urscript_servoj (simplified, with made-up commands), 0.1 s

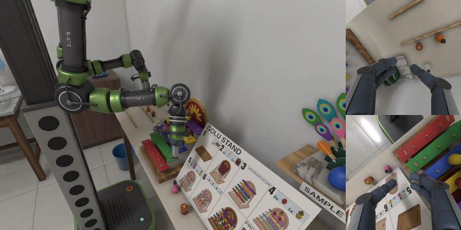R joints 27 -20 115 -30 -99 -89, 276 -353 173, 5 17 -98, 53 83 17, 28, tips 0 -23 145, 12 22 147, -12 22 147. L joints -9 -20 117 -26 -77 -105, 390 189 192, 10 -24 -96, 49 86 -16, 28, tips 0 23 145, 12 -22 147, -12 -22 147. Torso joints 817. Base. Camera 7 -824 666, 41 75 -51, 87 -48 -1
right: servoj([0.4689, -0.3566, 2.0109, -0.5253, -1.7347, -1.5573])
right: rq_move(199)
right: set_thumb([0.000, -0.023, 0.145])
right: set_index([0.012, 0.022, 0.147])
right: set_middle([-0.012, 0.022, 0.147])
left: servoj([-0.1525, -0.3405, 2.0388, -0.4463, -1.3443, -1.8245])
left: rq_move(199)
left: set_thumb([0.000, 0.023, 0.145])
left: set_index([0.012, -0.022, 0.147])
left: set_middle([-0.012, -0.022, 0.147])
set_torso([0.817])
set_base([0.000, 0.000, 0.0000])

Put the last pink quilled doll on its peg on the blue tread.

right: servoj([0.6229, -0.3580, 1.8757, -0.5314, -1.5939, -1.4466])
left: rq_move(198)
set_base([0.000, 0.000, 0.0001])
